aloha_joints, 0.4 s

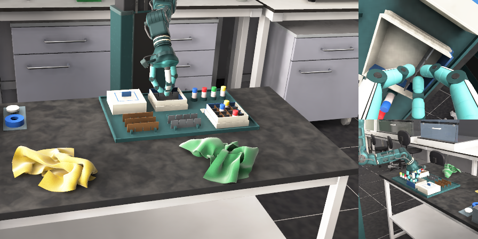R joints 35 -9 107 21 -57 156, 372 -146 893, 10 5 -99, -96 25 -9, 10, tips 0 -15 153, 11 6 152, -11 6 152. Torso joints 824. Base. Camera 1728 -956 1584, -75 48 -45, 51 86 7
[0.613, -0.161, 1.865, 0.372, -0.999, 2.719, 0.07, 0.000, -0.015, 0.153, 0.011, 0.006, 0.152, -0.011, 0.006, 0.152, 0.824, 0.000, 0.000, 0.000]

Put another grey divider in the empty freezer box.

[0.613, -0.160, 1.887, 0.366, -1.020, 2.729, 0.08, 0.000, -0.015, 0.153, 0.013, 0.007, 0.153, -0.012, 0.007, 0.152, 0.824, 0.000, 0.000, 0.000]
